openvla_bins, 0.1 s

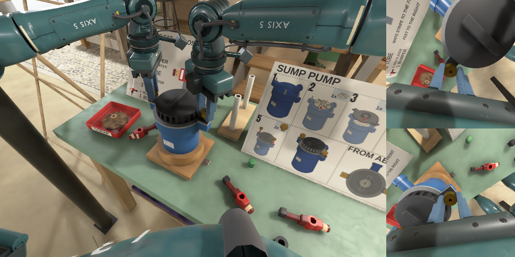R 30 -40 473, 0 70 71, 56 59 -58, 26. L -112 -104 531, 0 70 71, -10 71 -70, 26. Base. Head 11 46. Camera 524, 0 -70 -72

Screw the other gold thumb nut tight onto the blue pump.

128 128 127 128 157 159 0 128 128 128 128 158 160 0 128 128 128 128 128
